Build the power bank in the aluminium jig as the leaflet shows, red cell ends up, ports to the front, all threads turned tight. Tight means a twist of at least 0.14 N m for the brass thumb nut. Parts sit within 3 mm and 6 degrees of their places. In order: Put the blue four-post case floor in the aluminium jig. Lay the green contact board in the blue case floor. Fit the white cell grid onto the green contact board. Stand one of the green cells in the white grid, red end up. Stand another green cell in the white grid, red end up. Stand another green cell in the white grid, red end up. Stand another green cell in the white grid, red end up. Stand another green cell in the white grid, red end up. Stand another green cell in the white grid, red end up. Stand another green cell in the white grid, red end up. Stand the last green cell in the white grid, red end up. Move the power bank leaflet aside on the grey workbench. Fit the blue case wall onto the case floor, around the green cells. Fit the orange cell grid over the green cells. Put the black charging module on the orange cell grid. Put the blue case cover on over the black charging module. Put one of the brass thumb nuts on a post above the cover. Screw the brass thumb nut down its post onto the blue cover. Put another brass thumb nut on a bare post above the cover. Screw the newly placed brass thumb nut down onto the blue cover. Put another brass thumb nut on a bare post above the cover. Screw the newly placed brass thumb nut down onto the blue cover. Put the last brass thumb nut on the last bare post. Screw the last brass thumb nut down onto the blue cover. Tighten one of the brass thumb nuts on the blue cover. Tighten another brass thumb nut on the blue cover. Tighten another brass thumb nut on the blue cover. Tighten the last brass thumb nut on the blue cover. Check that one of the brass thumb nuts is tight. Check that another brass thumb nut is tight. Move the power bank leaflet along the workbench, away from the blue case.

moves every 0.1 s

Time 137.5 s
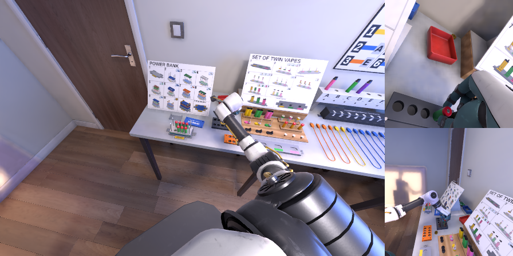C549 R555649404500600500543500590003t515533624i516558625m506544572r490540563l479539557e566614304 E468547

Rt501512496i501488496m500500497r500500497l501500497
Rm500500497
Rm500500497r500500497l500500498
Rm500500497r500500497l500500498
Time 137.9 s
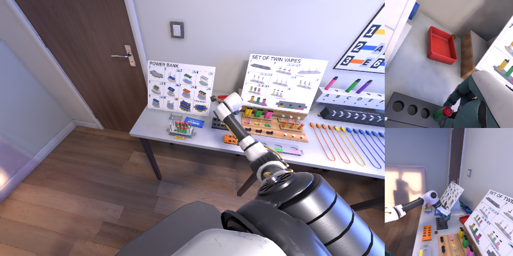C549 R555649404500600500543500590003t515533624i516558625m506544568r490540560l479539554e566614304 E468547

hold
Rm500500497r500501498l500501498
R499497498
Rm500500497
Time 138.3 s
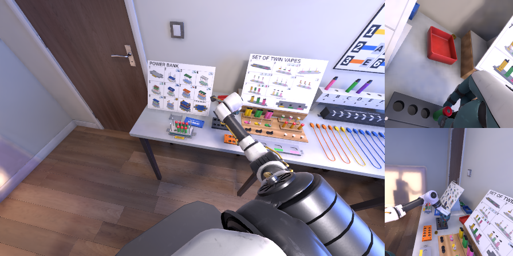C549 R555649404500600500543500590003t515533624i516558625m506544565r491541557l479540552e566614304 E468547

R500497499m500501498r499501499l500501499
hold
hold
Rm500500499r500502499l500501499
R499493499
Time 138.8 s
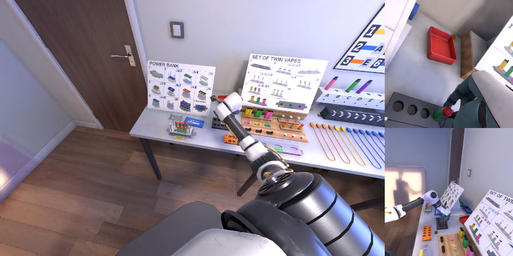C549 R555649404500600500543500590004t515533624i516558625m506545563r490542556l478541551e566613304 E468547

R499479499
R496464499500499500500
R489454498500497500500
R478454497500494500500
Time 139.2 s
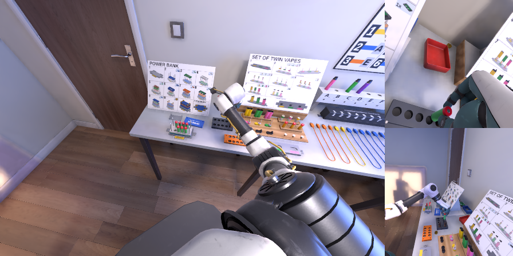C549 R552635404500600500541500591004t515533624i516558625m507545563r490543556l478542551e568610306 E468547

R466461498500491500500
R456473498499489500500
R450484497500487500500
R447492496500486500500
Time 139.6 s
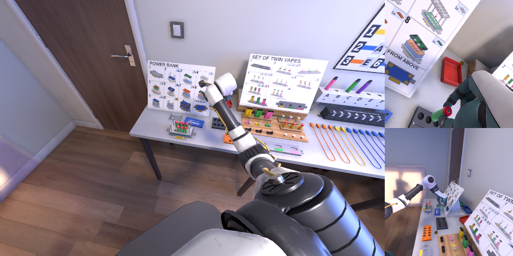C549 R534625403500600500525500597004t515533624i516558625m507545563r490543556l478542551e556612311 E468547

R446497493500485500500
R446498491500485500500
R448498487500486500500
R449498484500486500500
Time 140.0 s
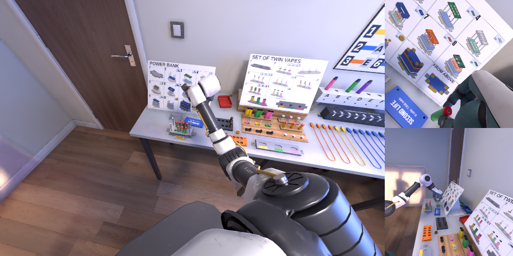C549 R512625399500600500504500600004t515533624i516558625m507545563r490543556l478542551e538616310 E468547

R450498481500486500500
R452499478500485500500
R452499474500485501500
R453499473500486501500
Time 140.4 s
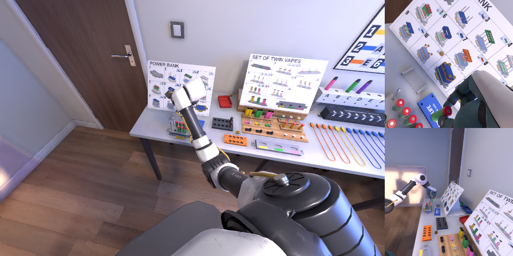C549 R493625390500600500484500599004t515533624i516558625m507545563r490543556l478542551e523620304 E468547

R453501472500486500500
R459509476500487500500
R471525482500491500500
R485537490500495500500
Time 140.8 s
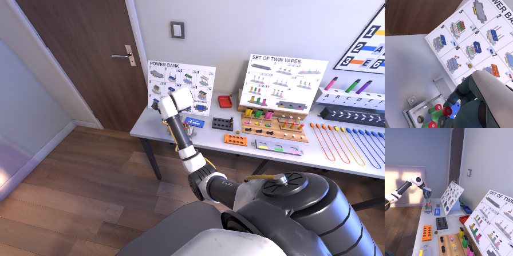C549 R479630382500600500469500595004t515533624i516558625m507545563r490543556l478542551e512622296 E468547

R494537495
R498527498
R500513499
hold
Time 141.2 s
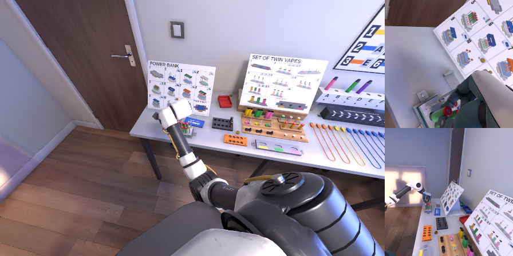C549 R477642381500600500467500595004t515533624i516558625m507545563r490543556l478542551e513625291 E468547

hold
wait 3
R499499498501500500500
R499499498502500500500
R498499498503500500500
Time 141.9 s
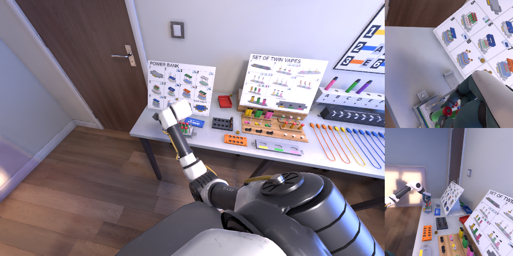C549 R477643381500600501468499595004t515533624i516558625m507545563r490543556l478542551e513625290 E468547

R499499498
R499499498502500500500
R499500498
R499502498
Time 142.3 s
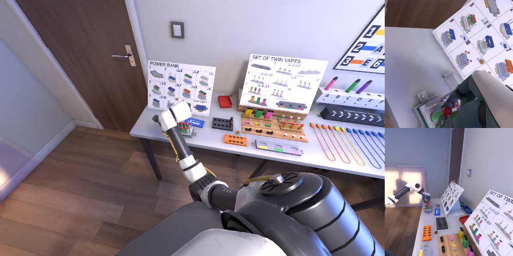C549 R477643381500600504468496595004t515533624i516558625m507545563r490543556l478542551e513626288 E468547

R499504499
R500504499
R500506498
R500498498500500500500
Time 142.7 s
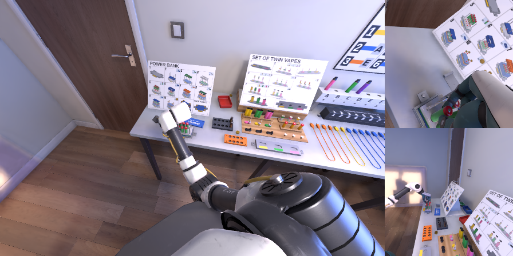C549 R477644381500600505468496595003t515534624i516559625m507545563r490543556l478542551e513626288 E468547

hold
hold
hold
hold
hold
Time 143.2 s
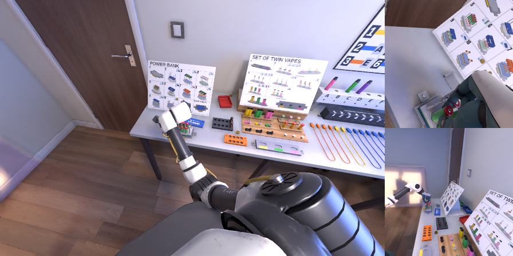C549 R477644381500600504468496595003t515534624i516559625m507545563r490543556l478542551e513626288 E468547

R500497498501500500500
R499497498503500500500
R499497497503500499500
R499498497503500499500
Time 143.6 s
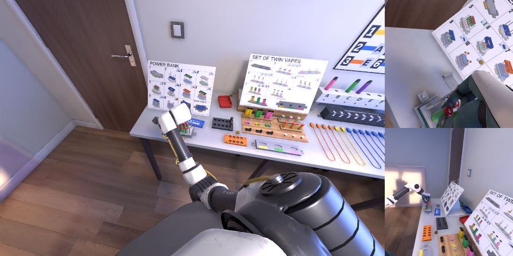C549 R477644381500600507468494594003t515534624i516558625m507545563r490543556l478542551e513627286 E468547

R500497498
hold
hold
Rt503511497i502489497
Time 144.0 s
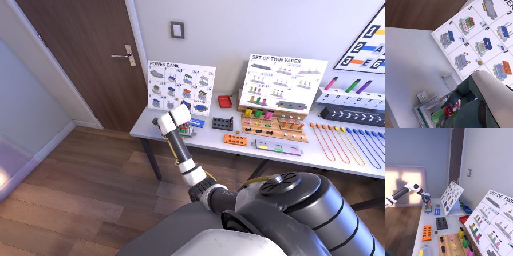C549 R477643380500600508468492594003t515534624i516558625m507545563r490543556l478542551e513627286 E468547

hold
hold
hold
hold
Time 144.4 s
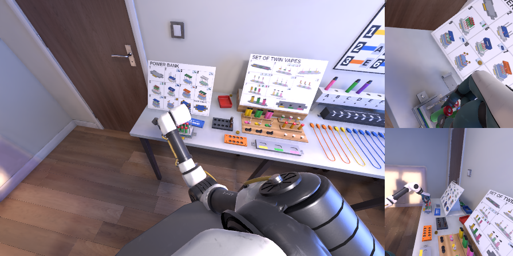C549 R477643380500600508468492594003t517534624i516558626m507545563r490543556l478542551e513627286 E468547

R500499499501500500500
R500499500502500500500
R500499500502500500500
R499499500502500500500t500511497i502488496
